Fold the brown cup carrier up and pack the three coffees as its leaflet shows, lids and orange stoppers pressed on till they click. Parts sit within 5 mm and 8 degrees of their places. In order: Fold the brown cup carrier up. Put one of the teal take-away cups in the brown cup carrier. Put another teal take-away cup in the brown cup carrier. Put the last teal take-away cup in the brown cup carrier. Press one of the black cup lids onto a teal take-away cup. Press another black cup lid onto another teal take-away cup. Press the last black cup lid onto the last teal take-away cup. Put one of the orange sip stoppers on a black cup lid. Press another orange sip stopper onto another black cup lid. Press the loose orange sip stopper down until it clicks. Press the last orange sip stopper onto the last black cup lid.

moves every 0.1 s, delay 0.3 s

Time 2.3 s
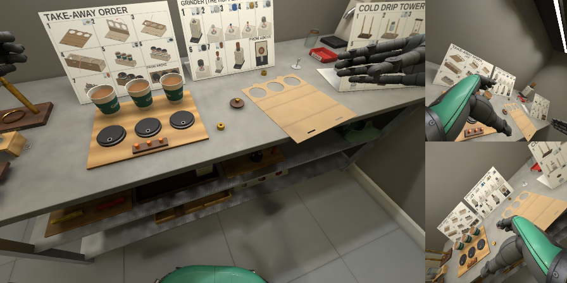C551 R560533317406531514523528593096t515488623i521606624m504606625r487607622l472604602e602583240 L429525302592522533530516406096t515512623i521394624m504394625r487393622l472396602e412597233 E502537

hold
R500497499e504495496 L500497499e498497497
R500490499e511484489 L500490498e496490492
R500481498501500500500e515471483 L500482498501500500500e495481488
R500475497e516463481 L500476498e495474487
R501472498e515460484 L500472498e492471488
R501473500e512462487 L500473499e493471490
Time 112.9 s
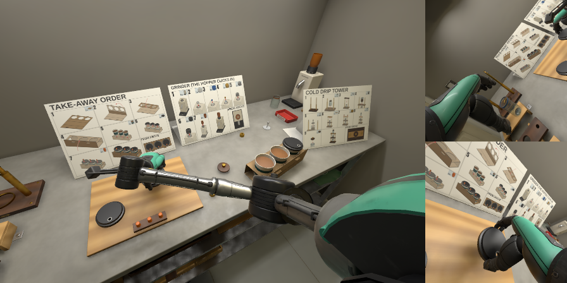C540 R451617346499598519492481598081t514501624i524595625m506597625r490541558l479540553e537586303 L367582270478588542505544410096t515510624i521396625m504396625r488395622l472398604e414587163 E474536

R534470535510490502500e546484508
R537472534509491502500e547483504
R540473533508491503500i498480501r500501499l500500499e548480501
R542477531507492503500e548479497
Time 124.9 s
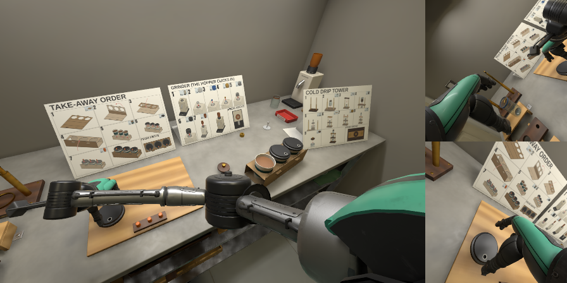C540 R418626319500600500474500597096t515491624i524603625m506603625r490540566l479539559e510578297 L367582270478588542505544410096t515510624i521396625m504396625r488395622l472398604e414587163 E474536

R502527500e500497502
R501523500e498497501
R500514500e498498501
hold
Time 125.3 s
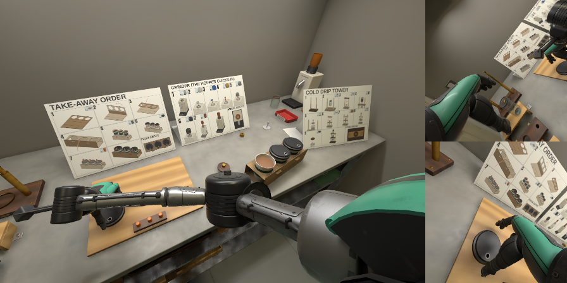C540 R418632319500600500474500597096t515489623i524606624m506606625r490540566l479539559e511578297 L367582270478588542505544410096t515510624i521396625m504396625r488395622l472398604e414587163 E474536

hold
R500501500
Rt501507501i500497501m501497500
Rt501513501i500492501m501491500
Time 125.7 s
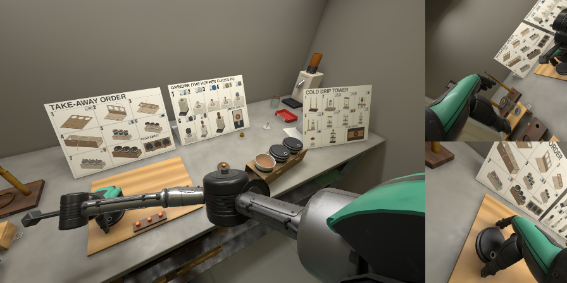C540 R418637319500600500474500597096t514488623i524606624m506607625r490540566l479539559e510577298 L367582270478588542505544410096t515510624i521396625m504396625r488395622l472398604e414587163 E474536

Rt500514501i500489501m500487500
Rt500506500i500488500m500487500
Rt500505501i500498501m500498501
Rt501518501i499494502m500496501r500500498l500500498
Rt501531499i499489502m500491501r500500497
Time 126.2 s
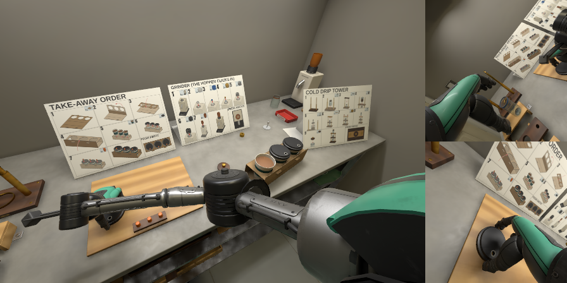C540 R418637319500600500474500597086t515499624i524599625m506601625r490540566l479539559e510577298 L367582270478588542505544410096t515510624i521396625m504396625r488395622l472398604e414587163 E474536

Rt501532498i499484502m500488500l501500497
R500499501500499500500i499482501m500486500r500500497
R502487506502498500500t502531498r500500497l501501498e503489510
R504474513504496500500l500500498e508482519
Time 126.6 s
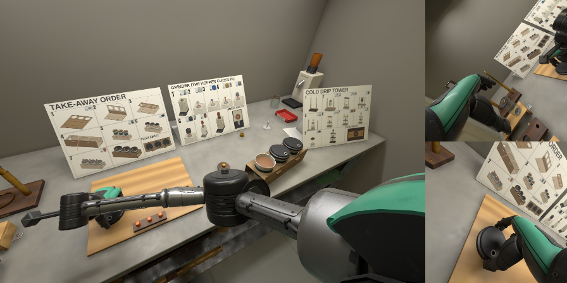C540 R418637319500600500474500597082t515501625i524598626m506598625r490540564l479539558e510577298 L367582270478588542505544410096t515510624i521396625m504396625r488395622l472398604e414587163 E474536

R510467525508491500500r500500497l500500498e518483525
R517469534511487500500e529490525
R522469542513486500500r500501497l500501498e537490526
R525470543513486501500e541487526
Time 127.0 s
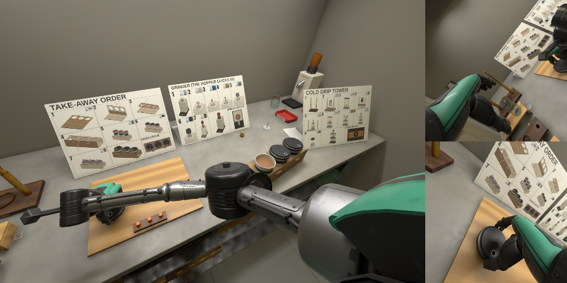C540 R419632321500600503471497596081t515502625i524598625m506598625r491540561l479540555e512573302 L367582270478588542505544410096t515510624i521396625m504396625r488395622l472398604e414587163 E474536

R528472542512486502500e545486524
R531473541512486502500t503531498i498483502r499501499l500501499e549485521
R534474540511487503500e551485516
R537476539510488503500e552485512
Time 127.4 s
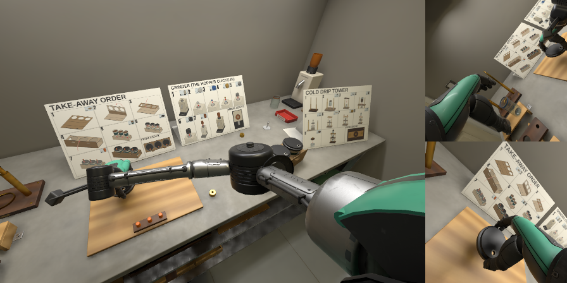C540 R427619337497598521454480587081t515502625i524597625m506598625r491541558l479540553e526568312 L367582270478588542505544410096t515510624i521396625m504396625r488395622l472398604e414587163 E474536

R539477538508490503500r500501499l500501499e553484507
R542479536507491503500e552485503
R544480533506491503500e552484498
R547482531505492503500e551484494
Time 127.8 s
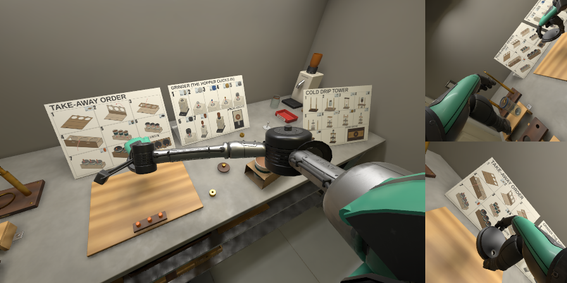C540 R440608354488593535440466572081t515502625i524598626m506598625r490541557l478541552e547562319 L367582270478588542505544410096t515510624i521396625m504396625r488395622l472398604e414587163 E474536

R549482529504494502500e548483491
R551485526503495502500e546484488
R553487523502496501500e543483485
R555489520500498500500e540482483
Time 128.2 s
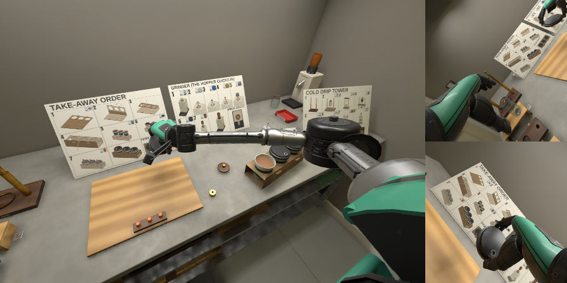C540 R458600368480589542433457560081t515502625i524598626m506598625r490542556l478542551e568556319 L367582270478588542505544410096t515510624i521396625m504396625r488395622l472398604e414587162 E474536

R556492514498501499500e537482481
R557496508496503498500
R557499502493505497500
R557502498492507496500
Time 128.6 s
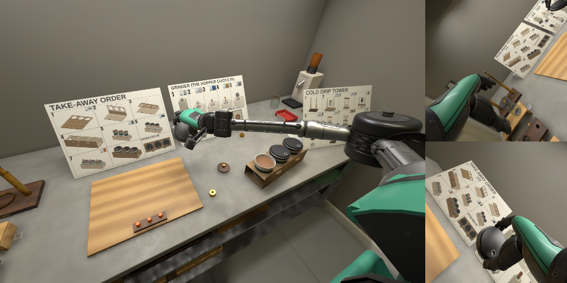C540 R480594378476587543430454555081t515502625i524598626m506598625r490542556l478542551e586549313 L367582270478588542505544410096t515510624i521396625m504396625r488395622l472398604e414587162 E474536

R557504494490508496500
R557506492489509495500
R556508489488510495500
R555510487488511495500
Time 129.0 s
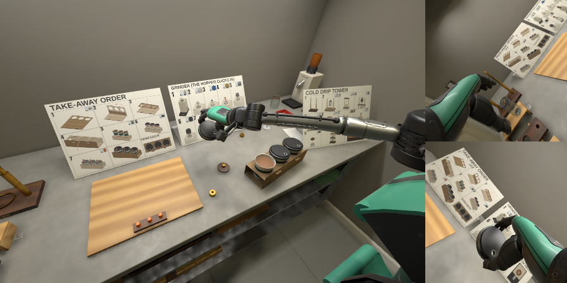C540 R503594379482591537433461563081t515502625i524598626m506598625r490542556l478542551e600542303 L367582270478588542505544410096t515510624i521396625m504396625r488395622l472398604e414587163 E474536

R554512486487512496500
R553513485486512496500
R552515484486512497500
R548516484487512498500
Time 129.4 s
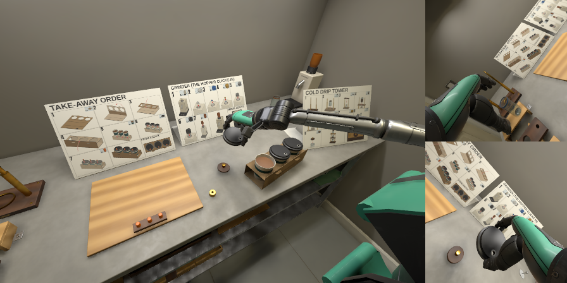C540 R527597375492597525441476577081t515502625i524598626m506598625r490542556l478542551e610539292 L367582270478588542505544410096t515510624i521396625m504396625r488395622l472398604e414587163 E474536

R537515487490509498500
R525512492493506498500
R513508496496503499500
R505503498498502500500
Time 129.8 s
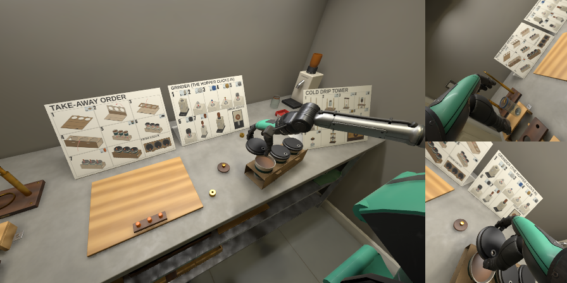C540 R548603368498600507454493589081t515502625i524598626m506598625r490542556l478542551e615536282 L367582270478588542505544410096t515510624i521396625m504396625r488395622l472398604e414587163 E474536

hold
hold
hold
R500507500500499499500
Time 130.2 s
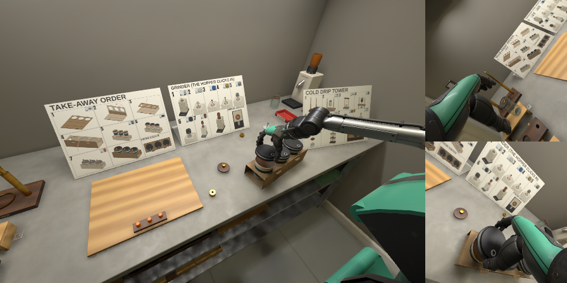C540 R555607365500600500460500591081t515502625i524598626m506598625r490542556l478542551e616535279 L367582270478588542505544410096t515510624i521396625m504396625r488395622l472398604e414587162 E474536

R501515499
R502520498500499500500
R502520498t501531498m501486500r500501500
R501518499
R500515499
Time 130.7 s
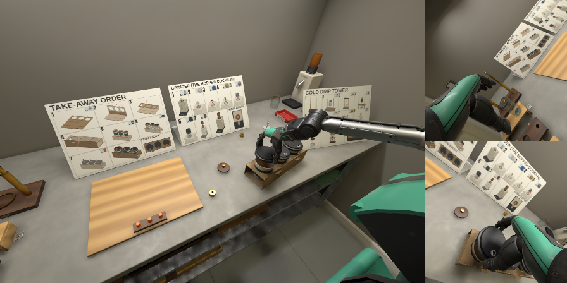C540 R555610365501600500459500591081t515502625i524598626m506598625r490542556l478542551e616535280 L367582270478588542505544410096t515510624i521396625m504396625r488395622l472398604e414587163 E474536

R500509500
hold
hold
hold
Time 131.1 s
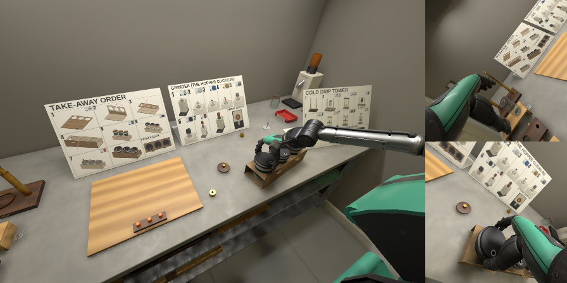C540 R556617364500600500459500591081t515502625i524598626m506598625r490543556l478542551e615536282 L367582270478588542505544410096t515510624i521396625m504396625r488395622l472398604e414587163 E474536

Rt501516500i499491501m501493500
R500500500t501500500i500499500m500499500
R500498500t500499500i500501500m500501500
R500496500t500499500i500502500m500501500
R500490500t500499500i500502500m500502500
R500486499t500498500i500502500m500503500e503500495
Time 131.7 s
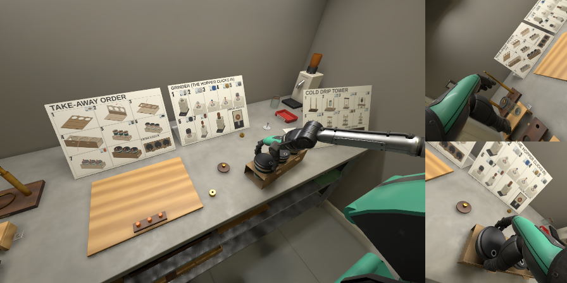C540 R556618365500600500459500591084t514500624i524598625m506599625r490543556l478542551e615536282 L367582270478588542505544410096t515510624i521396625m504396625r488395622l472398604e414587163 E474536

R500488500t500497500i500502500m500504500e502501496
R499494500t500495500i500500501m500502500r500498502l500499501e501501499
Rt501496500m500499500r500499504l501498505e500500500
Rr500497505l500499503
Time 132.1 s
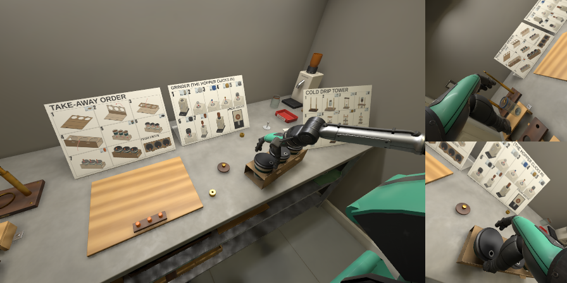C540 R556614364500600500459500591089t514497624i524602625m506602625r490543556l478542551e616536281 L367582270478588542505544410096t515510624i521396625m504396625r488395622l472398604e414586163 E474536

R501500500t501499500r500499506l501498505
Rl500499504
R500499500t500503500i500502499m500497500r500500504l501499504
R499499501t500509500i500497499m500491500
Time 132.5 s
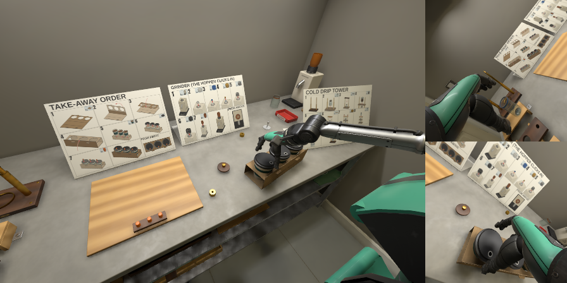C540 R556613364500600500459500591093t515493624i524599626m506602625r490540561l478540555e616536280 L367582270478588542505544410096t515510624i521396625m504396625r488395622l472398604e414587162 E474536

R499498503t500512500i500493499m500488500
Rt500511500m500488500
Rt500511500i500492499m500488500
Rt500511500i500489500m500489500
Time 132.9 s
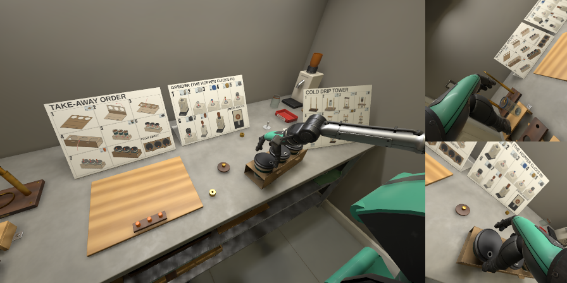C540 R556613365500600500459500591082t515499625i524596627m506595625r490540566l479539559e616536280 L367582270478588542505544410096t515510624i521396625m504396625r488395622l472398604e414587163 E474536

R499501500t500504500i500488500m500495500
R499502500t500503500i500495500m500497500
R500504500t500499500i500501500
R500506500t500507499i500498499m500495499r500500499
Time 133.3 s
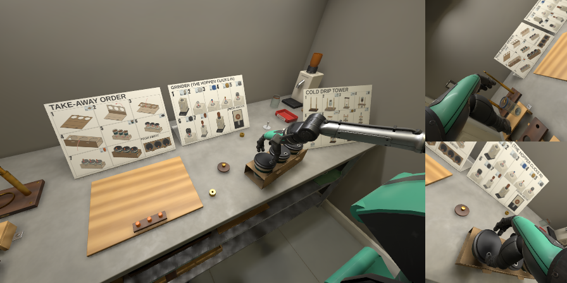C540 R556612365500600500459500591055t515513625i524584626m506580625r490540566l479539559e616536281 L367582270478588542505544410096t515510624i521396625m504396625r488395622l472398604e414587162 E474536

R500509499t500501500i500497500m500499500r500500501
R500512499t500506500i500496500m500497500r499500500
R501516499t501507499r500501498l500500498
R501516499r500500497
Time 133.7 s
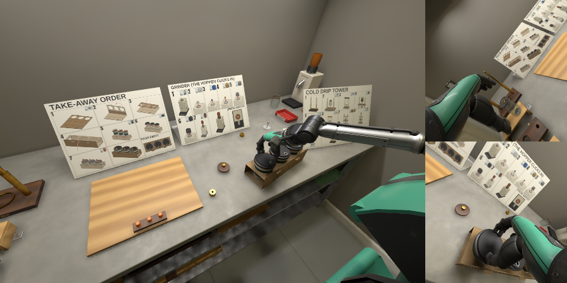C540 R555614365500600500459500591050t515514624i524580625m506577625r490540565l479539559e616536281 L367582270478588542505544410096t515510624i521396625m504396625r488395622l472398604e414587163 E474536

R502516499r500500497l500500497
Rr500500497
Rl500501498
R502513498r500501498
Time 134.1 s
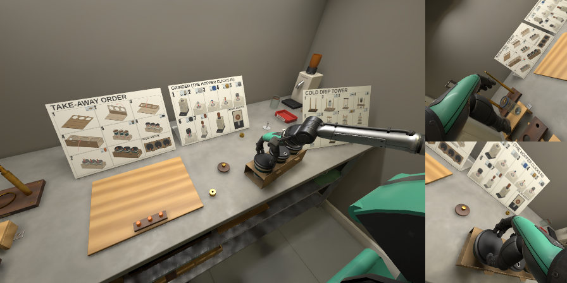C540 R555614367500600501459499591050t514513624i524580625m506576624r490540563l479539557e615537283 L367582270478588542505544410096t515510624i521396625m504396625r488395622l472398604e414587164 E474536

R502501499l500501498
R502490499r500501498
R501487500t501505500
Rt500496501i500499500m500503501r500498504l501498504
Ri500501500r500498504l501498504
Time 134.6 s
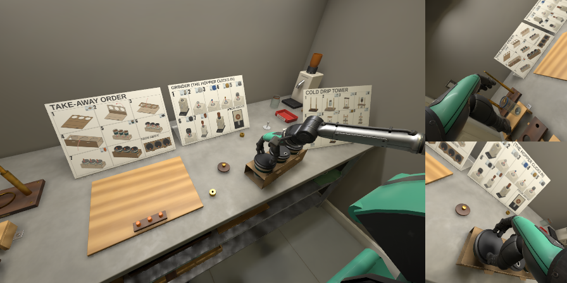C540 R555614365500600500459500591045t515518623i524580625m506576625r490541560l478540554e616536282 L367582270478588542505544410096t515510624i521396625m504396625r488395622l472398604e414587163 E474536

hold
Rm500501500r500500502l500500502
hold
hold
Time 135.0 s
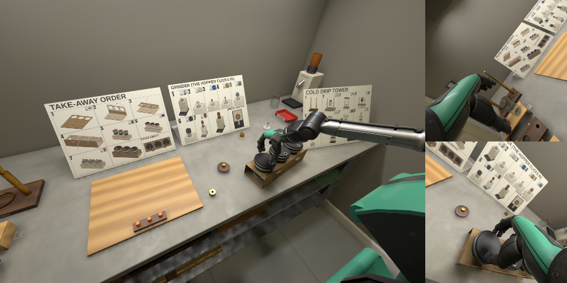C540 R555611365500600500459500591047t515516624i524578625m506578626r490539563l479538557e616536281 L367582270478588542505544410096t515510624i521396625m504396625r488395622l472398604e414587163 E474536

Rt500495501i499506501m500494497
Rt499487501i496515501m499478485r500500501
Rt500479500i495522500m499468465
Rt500478498i494519498m500474460r500501501
Ri495511497m501488471l500500501
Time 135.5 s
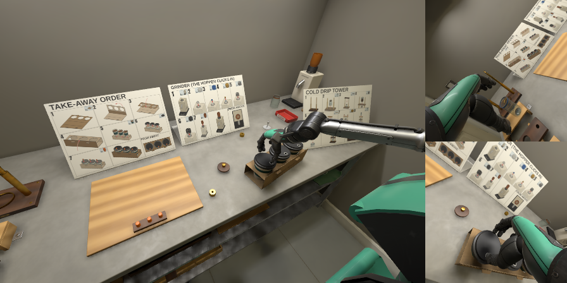C540 R555611365500600500459500591049t515514625i523580626m506577625r490539565l479539559e616536280 L367582270478588542505544410096t515510624i521396625m504396625r488395622l472398604e414587162 E474536

Rm501497487
Rm501499494
Rm500501495
R500498500t500507501i500497501
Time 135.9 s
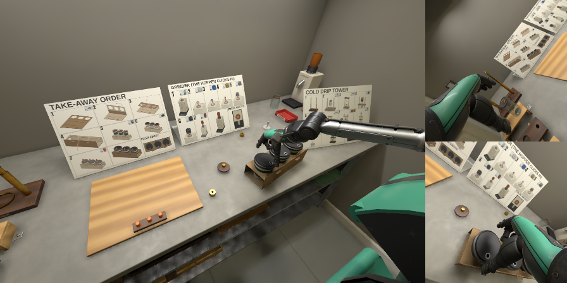C540 R555611365500600500459500591069t515490624i517604624m506543582r490540566l479539559e616536280 L367582270478588542505544410096t515510624i521396625m504396625r488395622l472398604e414587162 E474536

R499495500t500513501i500491501
R496490499501499500500t500515501i500489502
R487483499504496500500t500512500i500488500
R476477499508493500500t500512500i500488500
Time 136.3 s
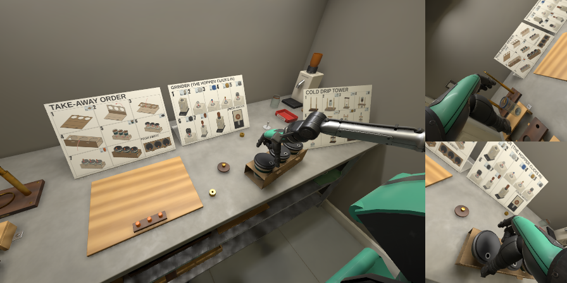C540 R555611365500600500459500591069t515490624i515605624m506544575r490540566l479539560e616536280 L367582270478588542505544410096t515510624i521396625m504396625r488395622l472398604e414587162 E474536

R463475498511490501500t500513500i500489500
R455476496513488502500t500512500i500488500
R451477495513487502500t500504500i500489500
R450479494513487503500t500502500i500495500
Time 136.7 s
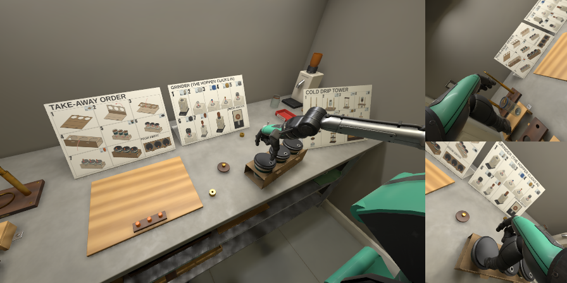C540 R550604365500600506454495589044t515507624i515589625m506544574r490540566l479539560e616535280 L367582270478588542505544410096t515510624i521396625m504396625r488395622l472398604e414587162 E474536

R449482493512487503500t500502500i500497500
R449484491512487504500t500499500
R448486489511488504500t500507499i500490499m500500499r500500499l500501499
R448489487509488504500t500501500i500499500m500499500r499500500l500501500
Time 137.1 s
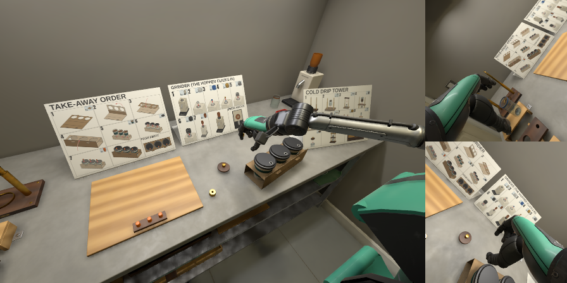C540 R531595364495597523440478577028t515517625i515576626m506544574r490540566l479539560e615536283 L367582270478588542505544410096t515510624i521396625m504396625r488395622l472398604e414587163 E474536

R448492484508489504500m500500501
R449496481506490503500m500500501r500500501
R451501478504492502500e477508526
R453506475501494501500
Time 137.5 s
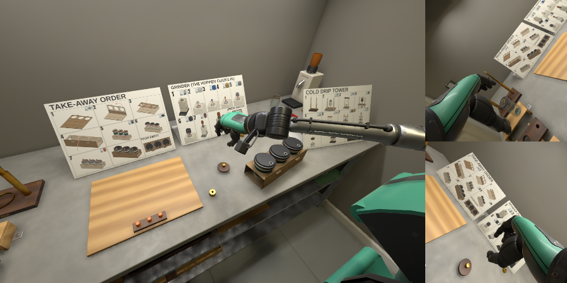C540 R509589360485592536429464561021t515521624i515570625m506543574r490540566l479539559e610539292 L367582270478588542505544410096t515510624i521396625m504396625r488395622l472398604e414587163 E474536

R455511471499496500500
R458517467496498498500
R462521466494500496500
R467525465492502495500e462514523
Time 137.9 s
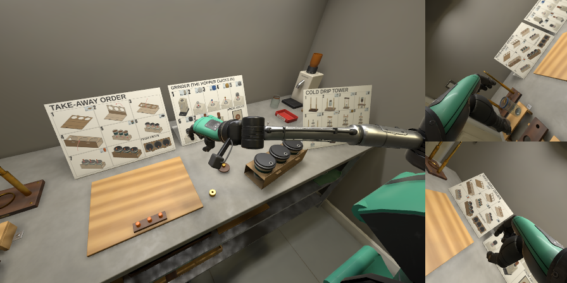C540 R489589351478589539424459550025t515519625i516574626m506543575r490540566l479540560e601543302 L367582270478588542505544410096t515510624i521396625m504396625r488395622l472398604e414587163 E474536

R472529464490504494500
R476531463488505494500
R480534463487506493500
R484536465486507493500
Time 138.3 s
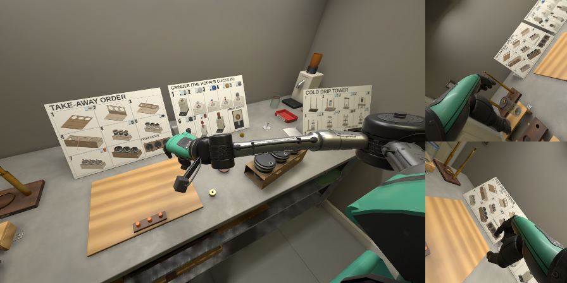C540 R473597337482593532422467553025t515519625i516574626m506543575r490540566l479540560e586549312 L367582270478588541505544410096t515510624i521396625m504396625r488395622l472398604e414587162 E474536

R488538467486507493500e468517505
R492536471487507494500
R495529479490505496500
R498520487494503498500
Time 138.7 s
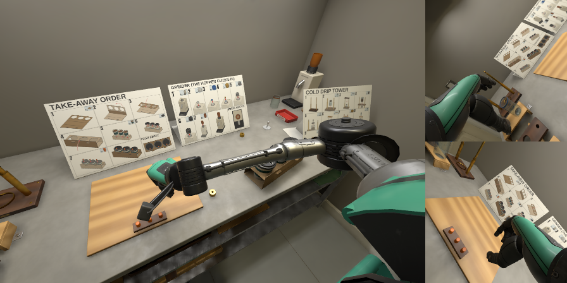C540 R465611322493599515424485564025t515519625i516574626m506543575r490540566l479540560e570557317 L367582270478588542505544410096t515510624i521396625m504396625r488395622l472398604e414587162 E474536

R500510494497501499500
hold
hold
R498509506t500502500i499499500
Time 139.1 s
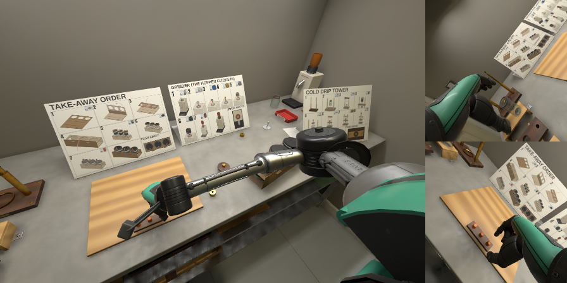C540 R462624312500600501429499570025t515519625i516574626m506543575r490540566l479540560e562563317 L367582270478588542505544410096t515510624i521396625m504396625r488395622l472398604e414587162 E474536

R496518511t500506500i499495500
R497524510
R498522505t501505499i501495499m500500499r500500499
R500514501t501514497i502486497m500500497r500500497l500500498
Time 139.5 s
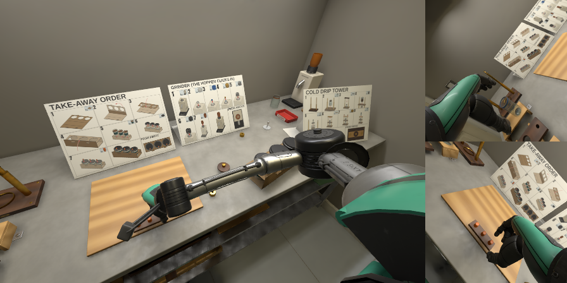C540 R462626312500600500429500570025t515519625i515574626m506543575r490540566l479540560e562564317 L367582270478588542505544410096t515510624i521396625m504396625r488395622l472398604e414587163 E474536

Rt500503499i500496499m500500499r500500499l500499500
Rt500507498i500492498m500500499r500500499l500500498
Rt499493502i499505501m500500502r500500502l501500501
hold
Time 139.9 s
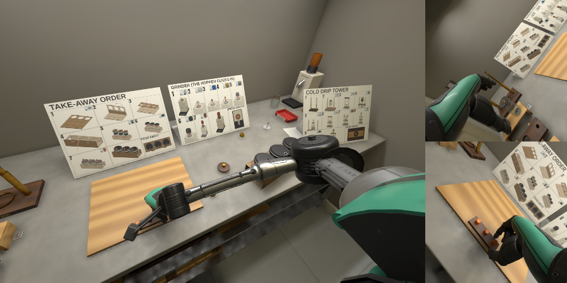C540 R461634315500600500429500570011t516528624i516566624m506543573r490540565l478540559e561567316 L367582270478588542505544410096t515510624i521396625m504396625r488395622l472398604e414587162 E474536

Ri500506502r500500501
Ri500501500
R501500500
hold
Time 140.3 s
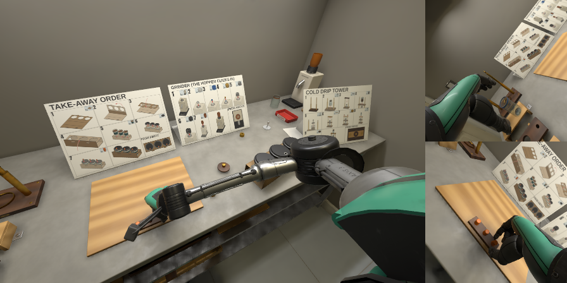C540 R461634315500600500429500570013t515528624i515567625m506543574r490540566l479539559e561567316 L367582270478588542505544410096t515510624i521396625m504396625r488395622l472398604e414587162 E474536

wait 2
R500498502
R499497503
R499497503
R500499501
hold
